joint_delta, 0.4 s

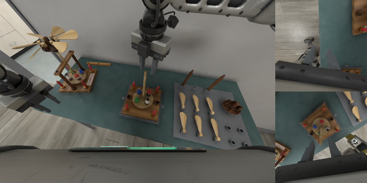R joints 101 23 -89 107 -79 92 -59, 377 -38 1089, 1 0 -100, -60 -80 -1, 38. L joints 87 97 -97 135 -97 83 -79, 270 360 982, 0 0 -100, 89 -46 0, 34. Torso joints 476. Base. Head 0 57. Camera 110 0 1336, 55 0 -84, 0 -100 0

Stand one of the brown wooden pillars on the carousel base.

R479636491488473512378500 B500500500
